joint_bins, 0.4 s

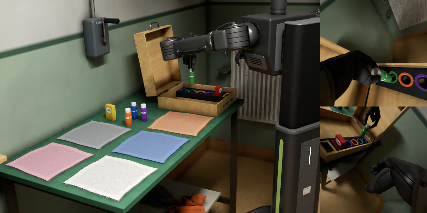R joints 92 66 -107 108 88 -38 -3, 511 -234 982, 0 1 -100, 72 70 0, 37, tips 13 14 105, 20 64 106, 5 65 106, -9 34 55, -18 33 50. L joints 75 32 -84 94 51 -62 48, 593 64 983, -1 0 -100, -94 34 1, 17, tips 13 -23 104, 20 -53 106, 5 -53 105, -9 -35 47, -18 -35 43. Torso joints 779. Base. Camera -1177 1295 1532, 82 -47 -33, -51 -86 -4

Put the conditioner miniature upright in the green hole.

128 129 128 128 128 128 127 120 128 128 128 128 128 128 128 128 128 128 128 128 128 128 128 121 125 126 122 121 134 128 8 128 128 128 128 128 128 128 128 128 128 128 128 128 128 128 128 128 128 128
